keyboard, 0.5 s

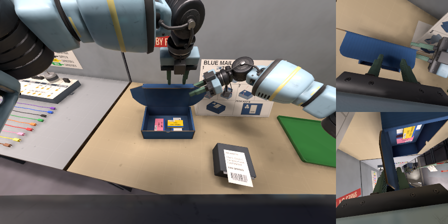R 109 323 421, -85 53 4, -1 7 -100, 25. L 33 236 373, 0 96 29, 100 -1 3, 45. Base. Head 0 48. Camera 508, 0 74 67, 100 0 0

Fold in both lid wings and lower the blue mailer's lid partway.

R> d20 e1 l13 z20 L> a106 r10 w22 k12 q25 l11
